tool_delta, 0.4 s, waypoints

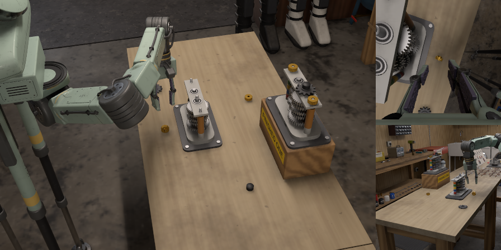R -118 938 1141, 0 97 -23, -89 -10 -44, 44. Base. Camera 1054, -3 68 74, 100 4 0

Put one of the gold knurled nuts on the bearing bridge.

R490499530498509547500 B500500500
